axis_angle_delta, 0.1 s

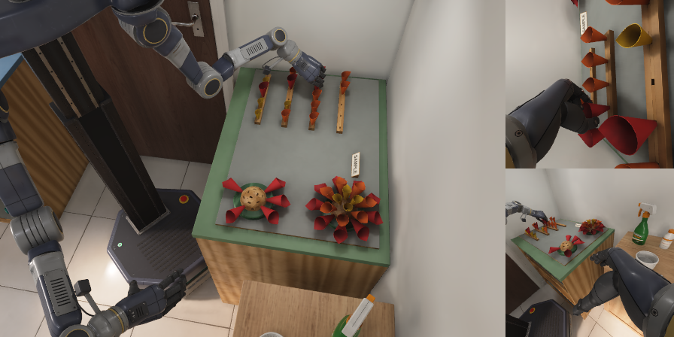R 500 -123 174, -55 42 -72, 52 85 10, 96, tips 15 -12 123, 21 106 124, 4 106 125, -13 107 122, -28 104 102. L 219 741 75, 7 61 -79, -99 14 1, 15, tips 15 -26 125, 15 -68 126, 6 -43 74, -10 -40 66, -22 -39 59. Base. Camera 899 -103 1066, -45 34 -83, 65 76 -5

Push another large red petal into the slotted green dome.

right rotation: 1.00 -0.03 0.04 0.1
left position: 0.0 0.0 0.0; gripper: 0.0; thumb: 0.1 -0.5 -0.2; index: 0.1 0.8 -0.3; middle: 0.0 0.0 -0.2; ring: 0.0 0.0 -0.2; little: 0.1 -0.1 -0.2
base: 0.0 0.0 0.0
